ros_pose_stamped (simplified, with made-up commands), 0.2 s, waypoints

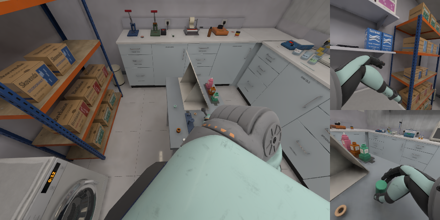R 104 -595 27, 51 -34 -79, -57 -82 -1, 39, tips 13 14 104, 20 65 105, 6 65 105. L 283 453 471, 65 -61 -46, -76 -51 -40, 81, tips 13 10 103, 18 -89 104, 3 -89 105. Base. Head -49 51. Camera 42 -56 656, 41 -47 -78, -75 -66 1
right_pose: {position: {x: 0.1043, y: -0.5946, z: 0.0269}, orientation: {x: 0.902, y: -0.285, z: 0.311, w: 0.092}}
right_gripper: {position: 0.0390}
right_thumb: {thumb_x: 0.0129, thumb_y: 0.0136, thumb_z: 0.1044}
right_index: {index_x: 0.0205, index_y: 0.0652, index_z: 0.1050}
right_middle: {middle_x: 0.0056, middle_y: 0.0653, middle_z: 0.1051}
left_pose: {position: {x: 0.2831, y: 0.4530, z: 0.4707}, orientation: {x: 0.701, y: -0.489, z: 0.514, w: 0.074}}
left_gripper: {position: 0.0806}
left_thumb: {thumb_x: 0.0127, thumb_y: 0.0103, thumb_z: 0.1033}
left_index: {index_x: 0.0178, index_y: -0.0890, index_z: 0.1043}
left_middle: {middle_x: 0.0034, middle_y: -0.0895, middle_z: 0.1053}
base: {forward: 0.0000, left: 0.0000, turn_left: 0.000}
head: {pan: -0.848, tilt: 0.891}

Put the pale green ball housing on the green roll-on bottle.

right_pose: {position: {x: 0.0977, y: -0.5871, z: 0.0369}, orientation: {x: 0.902, y: -0.285, z: 0.311, w: 0.092}}
right_gripper: {position: 0.0396}
right_thumb: {thumb_x: 0.0130, thumb_y: 0.0129, thumb_z: 0.1044}
right_index: {index_x: 0.0205, index_y: 0.0657, index_z: 0.1050}
right_middle: {middle_x: 0.0055, middle_y: 0.0653, middle_z: 0.1051}
left_pose: {position: {x: 0.2830, y: 0.4523, z: 0.4699}, orientation: {x: 0.701, y: -0.490, z: 0.513, w: 0.072}}
base: {forward: 0.0005, left: 0.0002, turn_left: -0.001}
head: {pan: -0.847, tilt: 0.891}
